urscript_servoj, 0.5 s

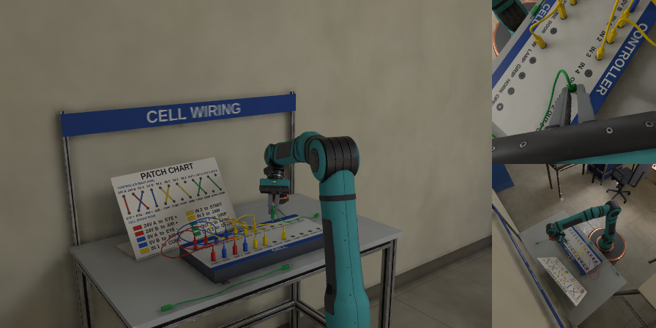R joints 23 9 97 13 104 24, 606 -174 103, -38 40 -84, 73 69 0, 11. Camera -681 878 694, 79 -57 -24, -59 -81 -2
servoj([0.3948, 0.1585, 1.6890, 0.2308, 1.8239, 0.4169])
rq_move(230)

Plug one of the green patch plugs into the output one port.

servoj([0.3934, 0.1602, 1.6969, 0.2328, 1.8143, 0.4165])
rq_move(255)
